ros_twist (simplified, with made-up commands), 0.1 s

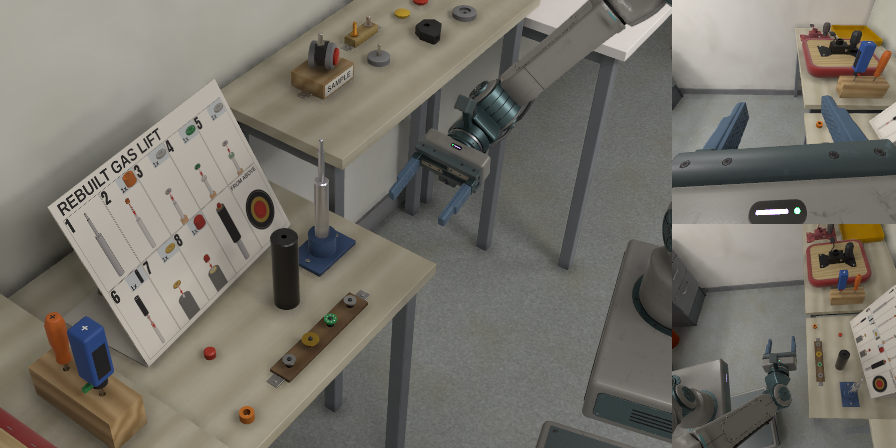R 482 123 363, 24 93 -28, 97 -22 9, 79. Camera 167 1239 1355, 28 -69 -67, -93 -38 0

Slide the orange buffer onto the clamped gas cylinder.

twist: {linear: {x: 0.108, y: 0.111, z: -0.163}, angular: {x: -0.17, y: 0.11, z: -0.10}}
gripper: {position: 0.075}
